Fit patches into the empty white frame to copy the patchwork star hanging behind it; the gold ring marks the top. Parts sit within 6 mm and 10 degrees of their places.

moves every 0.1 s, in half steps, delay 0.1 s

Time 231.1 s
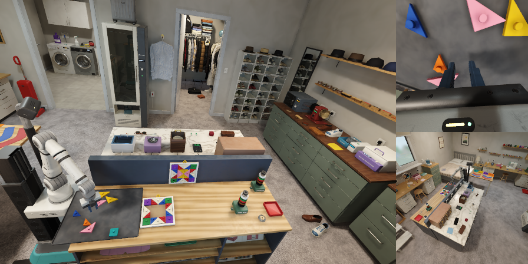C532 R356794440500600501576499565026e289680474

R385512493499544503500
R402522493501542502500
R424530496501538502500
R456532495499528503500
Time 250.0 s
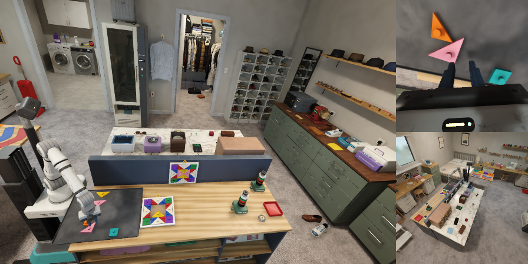C532 R367796416502600497588499548027e303685462

R480530492503504503500
R492520496
hold
hold
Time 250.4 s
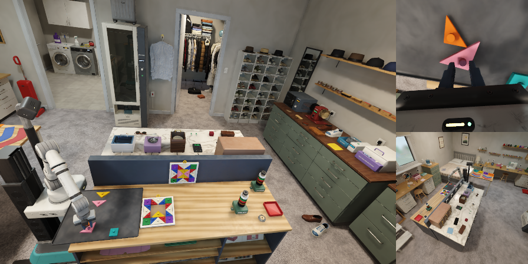C532 R361802414500600500590500544027e304686460

hold
hold
R503508503499498498500
R504516505499498496500
R503520503
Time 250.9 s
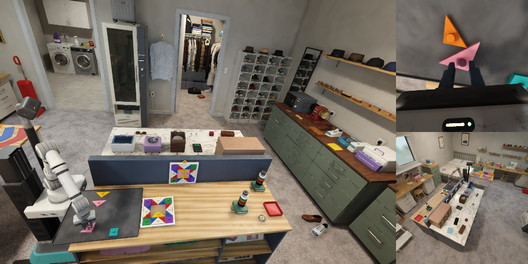C532 R362803414501600499589500545027e304686459

R501516502
R500510500
hold
hold
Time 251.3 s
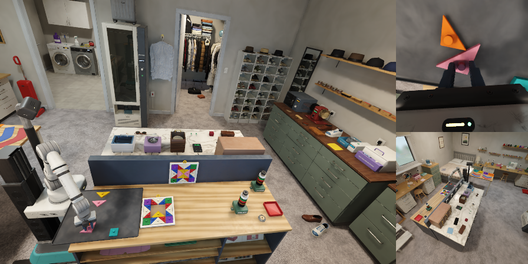C532 R362806414501600499589499545027e305686459

hold
R500500500500500500473
hold
hold
hold
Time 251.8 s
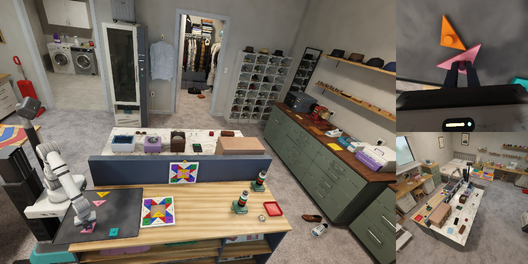C532 R362806414501600499589499545015e305686459

hold
hold
R497492499
R497478499
R503460501501498502500
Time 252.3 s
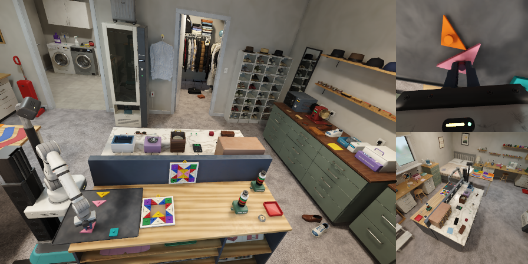C532 R362805414501600499589499545014e305686459

R515448507501492502500
R540448517500484500500
R571458532500476500500
R594474542500470500500
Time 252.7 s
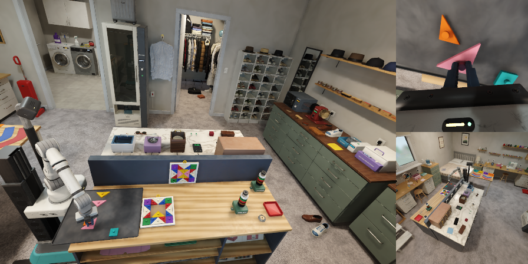C532 R367795417501600499586500552014e303685462

R604488547500466500500
R604496547500468500500
R604498545500470500500
R604500545502470499500
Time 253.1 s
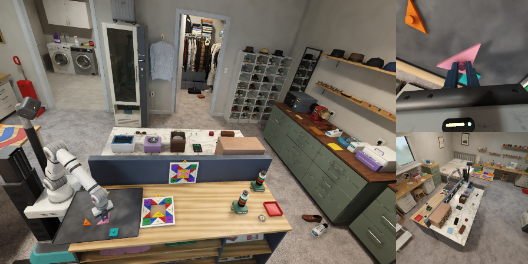C532 R388793426500600499572501570014e313688463

R604500545502472499500
R604500547502474499500
R604500547499474498500
R603500548499474498500
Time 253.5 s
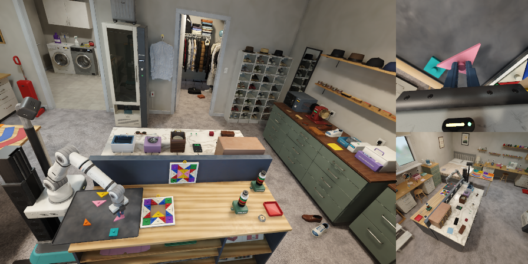C532 R409793435500600500557500582014e327695463

R602500546500476500500
R604500545500476500500
R604500545502476499500
R604502547501478497500
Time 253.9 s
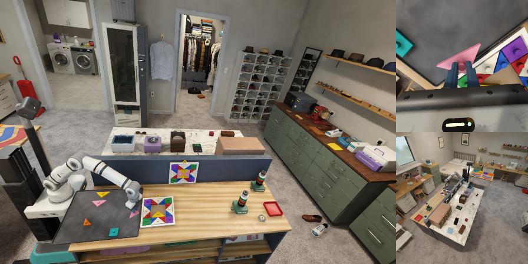C532 R430793444500600499542501591014e341706466

R604506547499480498500
R595510544499480498500
R581514536500482500500
R558518524502486499500
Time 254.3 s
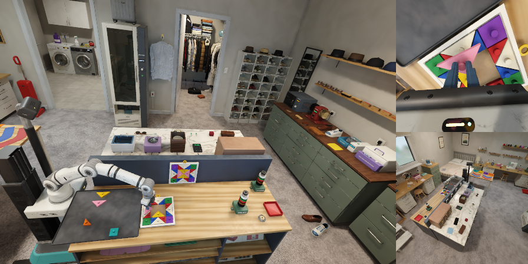C532 R450795453500600500528500596014e357723469

R535524515502490499500
R517518506499492498500
hold
hold
